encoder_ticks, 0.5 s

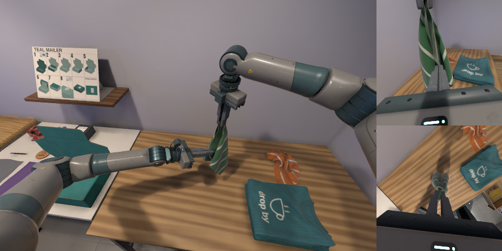R joints 95 21 -84 92 -90 96 117, 646 -58 1271, 9 0 -100, -71 -70 -6, 10. L joints 50 40 -79 109 35 -13 23, 617 -27 1105, 44 -85 -29, -88 -47 1, 2. Torso joints 931. Base. Head 8 40. Camera 142 13 1666, 76 11 -65, 14 -99 0
3129,2290,1088,3099,1020,3136,3375,10,2621,2501,1151,3284,2447,1902,2309,2,931,0,0,2048,2140,2503

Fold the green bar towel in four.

3138,2292,1094,3107,1025,3141,3356,5,2738,2544,1058,3328,2530,1874,2306,2,932,0,0,2048,2138,2504
